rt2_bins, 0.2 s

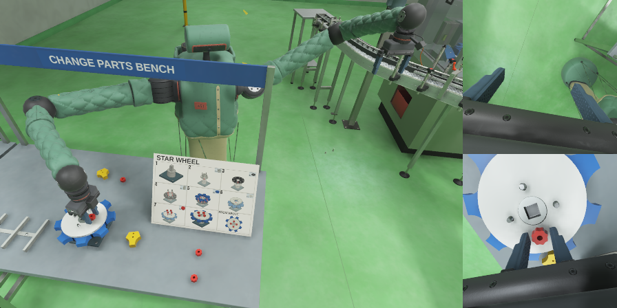R 725 -487 116, 0 0 -100, -93 37 0, 33. L 419 738 514, 0 0 -100, 0 -100 0, 110. Base. Camera 1390 -74 970, -74 12 -66, 14 99 3

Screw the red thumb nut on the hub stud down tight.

0 127 128 128 128 128 212 179 128 128 128 128 128 128 0 128 128 128
